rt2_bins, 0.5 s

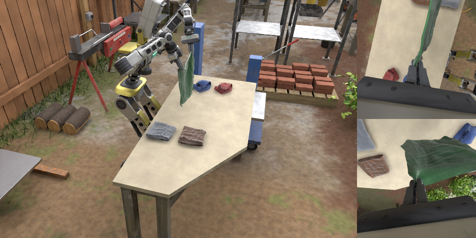R 372 -221 1100, 38 21 -90, -14 98 17, 4. L 367 30 1094, 25 -36 -90, -97 -7 -25, 3. Base. Camera 830 -1738 1803, -25 79 -56, 95 30 1

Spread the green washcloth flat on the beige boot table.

0 88 127 104 128 150 127 245 86 128 106 128 136 126 247 128 128 128
